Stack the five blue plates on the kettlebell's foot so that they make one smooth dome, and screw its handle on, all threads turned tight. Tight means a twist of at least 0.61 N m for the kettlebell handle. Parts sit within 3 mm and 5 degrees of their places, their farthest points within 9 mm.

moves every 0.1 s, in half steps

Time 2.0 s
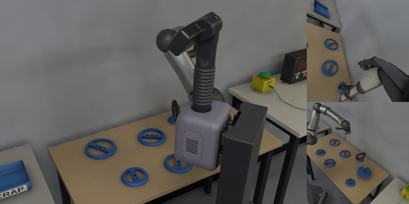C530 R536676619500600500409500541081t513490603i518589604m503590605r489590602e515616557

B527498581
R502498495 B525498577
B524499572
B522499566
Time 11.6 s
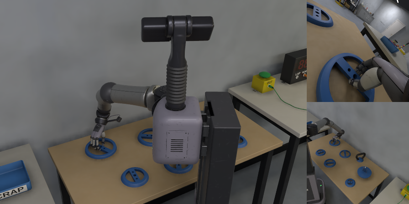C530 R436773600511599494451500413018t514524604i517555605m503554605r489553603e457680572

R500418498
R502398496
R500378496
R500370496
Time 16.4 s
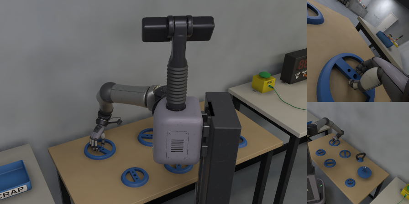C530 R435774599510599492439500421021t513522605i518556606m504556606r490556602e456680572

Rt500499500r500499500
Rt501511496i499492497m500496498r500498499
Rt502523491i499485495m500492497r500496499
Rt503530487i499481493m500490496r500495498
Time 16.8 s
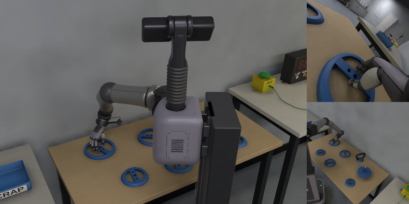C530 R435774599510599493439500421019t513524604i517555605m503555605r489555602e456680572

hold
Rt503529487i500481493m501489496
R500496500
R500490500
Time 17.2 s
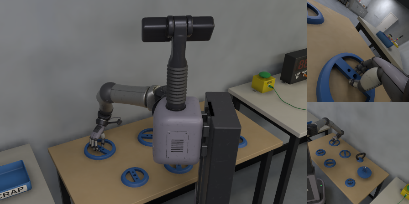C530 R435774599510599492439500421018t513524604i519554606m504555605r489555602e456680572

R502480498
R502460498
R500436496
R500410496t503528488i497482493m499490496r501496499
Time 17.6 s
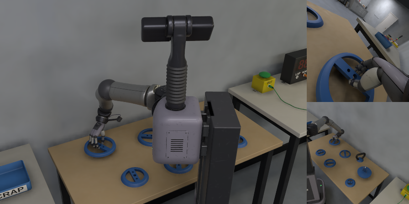C530 R435769599510599493439500421018t513523604i519554606m504555606r489555602e455676571

R500386496
R502376498
R502374498t502527489i500482493m501491496
R502382498
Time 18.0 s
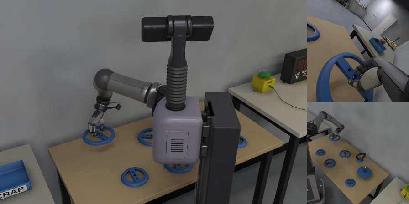C530 R435750599510599493439500421018t514523604i517554606m503554605r490553602e453662567

R502390496i500483494
R502404496t501526490m501492497
R502422496
R502448498
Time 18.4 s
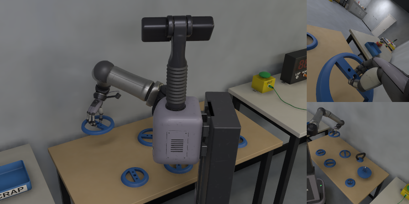C530 R435736599510599493439500421019t514523604i516554606m504554606r490554602e454651563

hold
hold
hold
hold
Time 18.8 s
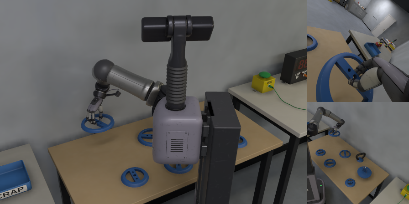C530 R435735599510599492439500421019t514523604i516554606m504554606r490554602e454650563

hold
Rt500525490i501484494r500498500 B498500500
R502492496 B491498500
Ri500484494 B480496500
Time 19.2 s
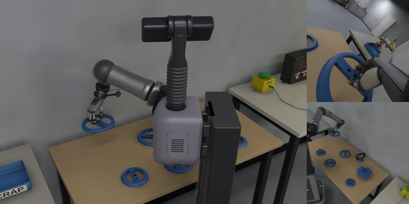C530 R436735599510599493439500421019t513523604i519554606m504554606r490555603e455650563

Rr500496499 B469493501
B460491501
R508490499 B451489501
B444488501
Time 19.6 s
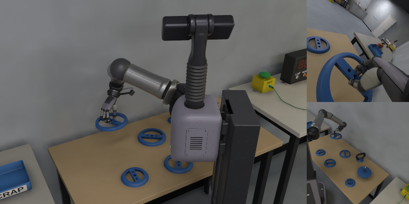C530 R454735603510599492439500420019t512523604i518554606m504554606r490555603e470650566

B438486501
B434485501
B431484501
B430485502
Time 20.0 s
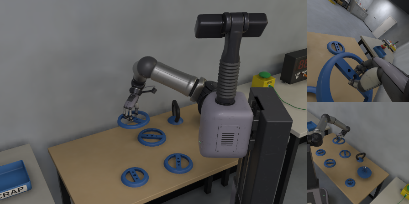C530 R481735609510599492440500420019t512523604i518554606m504554606r490555603e497650572

B430485502
B433485501
B437486501
B443487501
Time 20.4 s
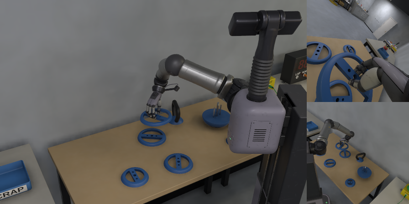C530 R509735614510599493440500420019t512523604i518554606m504554606r490555603e524650578

B449489501
B457490501
B466493501
Rt502525491i499485495r500495498 B477495501
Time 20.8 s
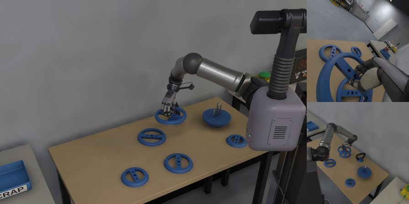C530 R525735618510599492440500420019t512523604i518554606m504554606r490554603e543650581

B488497500
hold
Rr500497499
Rt502524491i500486495m499493496
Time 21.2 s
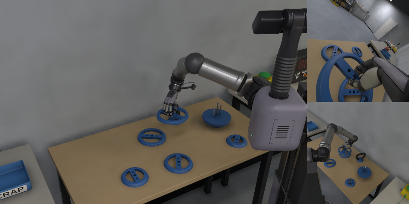C530 R526735618510599493440500420019t513523605i518554606m504554606r489554602e546650582

hold
Rt501523491
Rt501524491
Rt501525490i499485495m501493497
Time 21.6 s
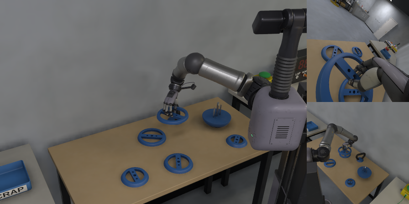C530 R526735618510599493440500420019t513523605i518554606m503554605r489554602e546650582

hold
hold
Rt502526490
hold
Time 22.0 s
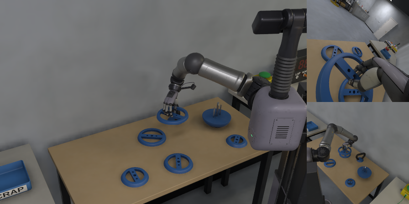C530 R526735618510599493440500420019t513523604i519554606m503554605r489554602e546650582

hold
R508490501500496500500
R515490507500492500500
R534488519500484500500
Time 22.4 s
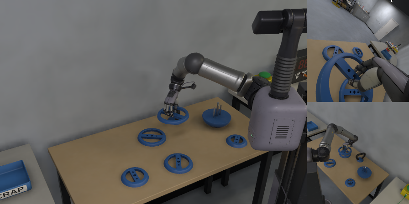C530 R527735619510599493442500418019t513523604i519554606m503554605r489554602e546650583

R553486531502474500500
R576482547502460500500t501525490
R593480559500450500500
R606478568500442500500
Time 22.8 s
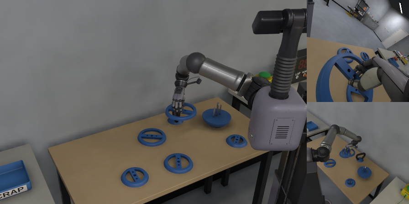C530 R540733627512599495462500407019t513523604i519554606m503554605r489554602e548652588

R610478571500440500500
R612480573500440500500
R614484571500440500500
R614492571500440500500
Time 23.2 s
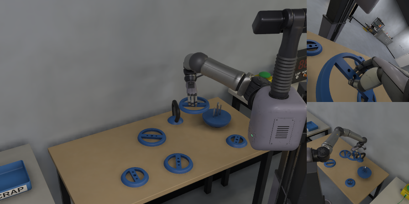C530 R558731640512599499496500400019t513523604i519554606m503554605r489554602e552655597

R614500571502438500500
R612506571502438500500
R610508571502438500500
R604508568500442500500
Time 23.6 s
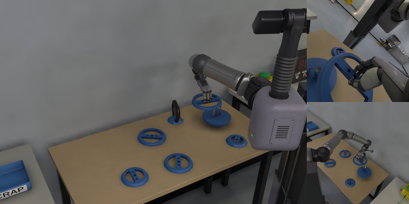C530 R576734652511599504531500405019t513523604i519554606m503554605r489554602e557660604

R597508561500448498500
R582510550500456500500
R565510538502464500500
R544510526502476500500
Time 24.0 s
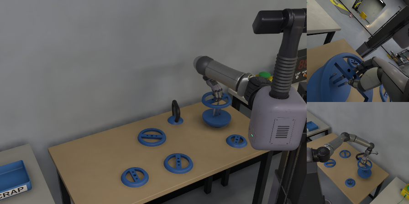C530 R589737661510599506554500416019t513523604i519554606m503554605r489554602e561665609

R527506515502484500500
R514502505
hold
hold
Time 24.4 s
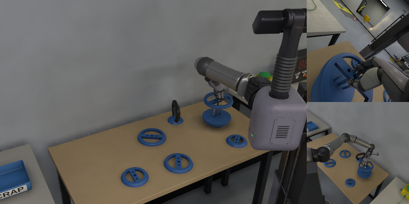C530 R592738663510599507558500419019t513523604i519554606m503554605r489554602e562666610

hold
hold
hold
hold
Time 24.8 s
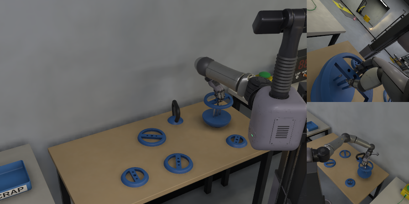C530 R592738663510599507558500418019t513523604i519554606m503554605r489554602e562666610

hold
Ri498485494m500494498r501496499
hold
hold
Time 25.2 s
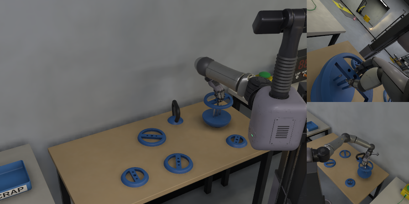C530 R592738663510599507558500418019t513523604i517554606m503554605r490554602e562666610

R503496494498500504500
R505502494493498505500
R505508494493498505500t501526489i500484494m501493497
R504510496
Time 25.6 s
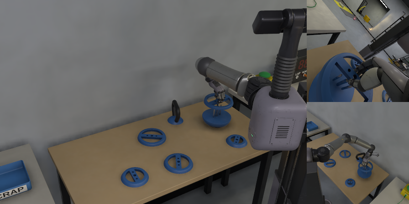C530 R592740663507600504558499419019t513523604i517554606m503554605r490554602e563667611

R502514496
R500518496
R500526496
R502532496e515520513
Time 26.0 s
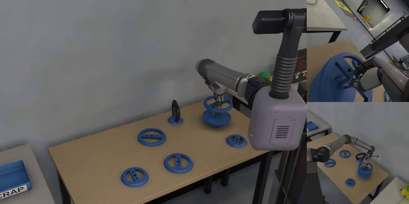C530 R592745663507600504559499419019t513523604i517554606m504554605r490554602e564669612

R502538496t501527489i500483494e517526516
R502544496e517530512
R502546496e517538512
R500546496502500502500e517536512
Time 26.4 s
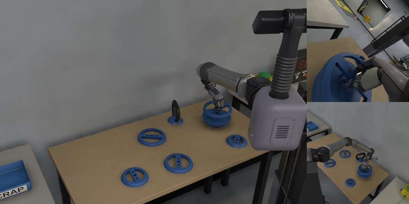C530 R592753663507600504559499419019t512523604i517554606m504554605r490554602e567674613

R501542494504500502500e512528505
R501536494510500505500e502516500
R501528494518498506500e488502495
R501520492522498506500e479492488
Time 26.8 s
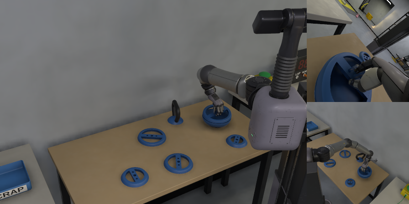C530 R592761663505599510559505419019t512523604i517554606m504554605r490554602e567678613

R501512492520498506500e477488484
R501504494516498504500e485490493
hold
R503498494
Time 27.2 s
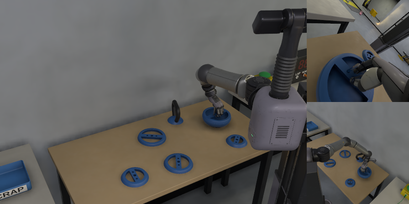C530 R592762663503599517560511421014t512528603i517554606m504554605r490553602e564676611

Rt501522491i500481493m500491498r500495498
R503500492504500502500
hold
hold
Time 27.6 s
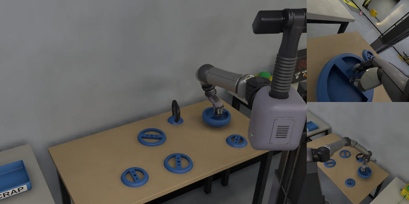C530 R592762663503599516560511421014t513527603i519553606m504553606r490553602e564676611

R503500492t500520493i498483494m500492497r500497499
Rt500519493i498484494m500493497
Rt500518493i499485494
Rt500517494i499486495
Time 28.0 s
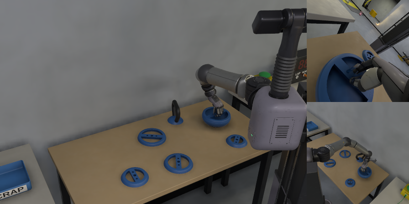C530 R592762664504599516560511421014t513527603i518553606m503553606r489552602e565676612

R503504490t500511497i499491497m500496499r500499500
Rt500502500i500499500m500499500r500499500
Rt500499500i500501500m500501500r500501500
Rt500498500i500503500m500503500r500503500
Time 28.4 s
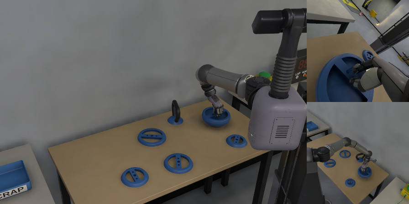C530 R592762664504599516560510421016t513526603i517554606m503554606r489553602e565676612

R505502488t500496501i500504500m500504500r500504500
R505502488t500494501i500506500m500506500r500505500
Rt500493502r500504500
Rt499494501i500502499m500502499
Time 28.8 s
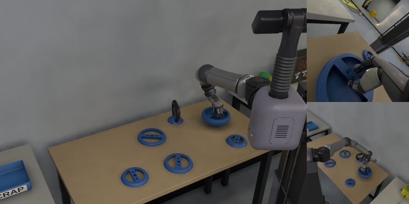C530 R592762664504599515560510421030t513517604i517560606m503560606r489559602e565676612

Rt499497501
Ri500499500r500501500
Rt500502500
Rt500504500
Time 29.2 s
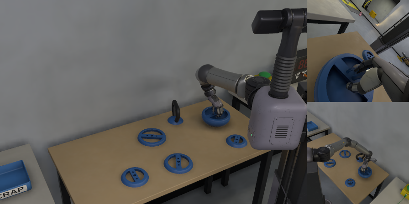C530 R592762664504599515560510421033t513514605i517559606m503560605r489560602e565676612

Rt500505500
Rt500505500
Rt500506500
Rt500506500
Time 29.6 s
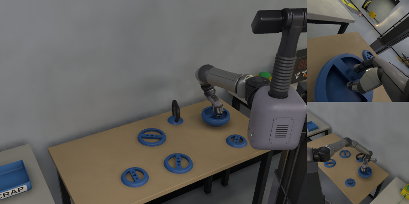C530 R591762665504599514560509421032t513515605i517559606m503560605r489560602e565677612

Rt500506500
Rt499506500
hold
Rt499506499
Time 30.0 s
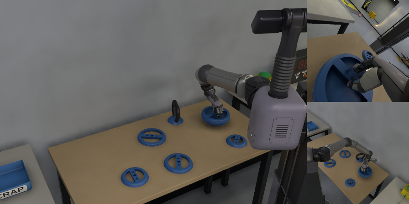C530 R591762665505599514560508421030t512517605i517559606m503560605r489560602e565677612

hold
Rt500506499
hold
hold
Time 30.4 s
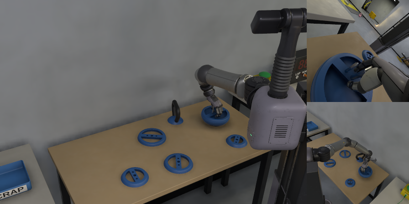C530 R591762664505599514561508421030t513517604i517559606m503560605r489560602e565677612

hold
Rt499507499
hold
Rt499508499
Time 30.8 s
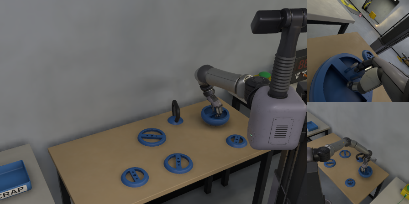C530 R591762664505599515561509421031t513516604i517559606m503560605r489560602e565677612

Rt499509499
Rt499510499
hold
Rt499511499
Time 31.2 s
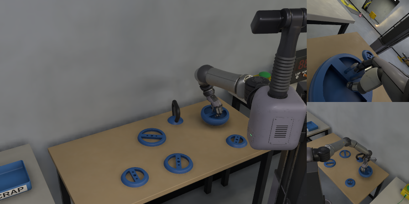C530 R591761665505599515561509421032t513515605i517559606m503560605r489560602e565677611

Rt499512499
Rt500513499
Rt500514498
Rt500515498
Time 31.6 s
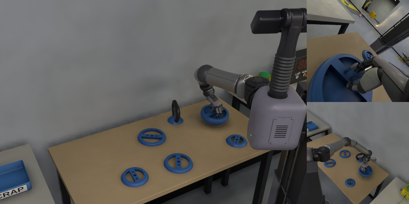C530 R590761665505599516561509421033t513514605i517559606m503560605r489560602e565677611

Rt500516498
Rt500517497
Rt500518497
Rt500520496
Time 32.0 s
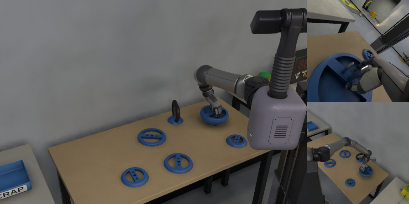C530 R589762664505599516561510422035t513512605i517559606m503560605r489560602e564677611

Rt498522496
Rt500521496
Rt502519496
hold
